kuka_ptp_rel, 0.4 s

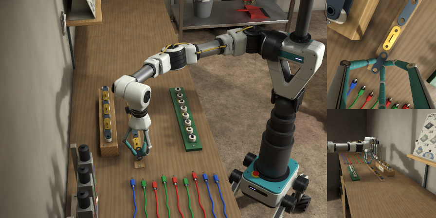R joints 92 36 -74 47 -102 98 54, 726 -317 37, 0 0 -100, -71 70 0, 18, tips 0 -23 199, 8 8 197, -8 8 197. Torso joints 274. Base. Camera 1627 476 1185, -63 -48 -61, -60 80 0

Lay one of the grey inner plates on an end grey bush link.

PTP_REL {A1 -0.75, A2 9.53, A3 0.51, A4 25.49, A5 5.00, A6 3.63, A7 15.63}
GRIP(1.2)
SET_index({index_x -6.8, index_y 3.1, index_z -1.5})
SET_middle({middle_x 5.0, middle_y 2.3, middle_z -1.0})
